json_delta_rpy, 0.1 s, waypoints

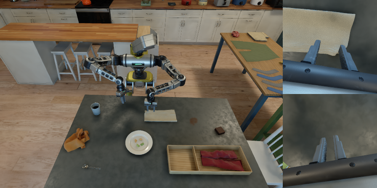R 399 -117 137, 25 14 -96, 89 -43 17, 17. L 445 133 84, 3 4 -100, -11 -99 -4, 45. Base. Camera 1451 108 1210, -73 -4 -68, -5 100 -1

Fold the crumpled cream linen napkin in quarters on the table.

{"right": {"position": {"x": 6.6, "y": -17.6, "z": 3.5}, "rotation": {"roll": -0.7, "pitch": 3.7, "yaw": -4.7}}, "left": {"position": {"x": 11.4, "y": -33.6, "z": -23.1}, "rotation": {"roll": -2.2, "pitch": 1.7, "yaw": 7.7}}, "base": {"forward": -0.3, "left": 0.0, "turn_left": 0.0}}
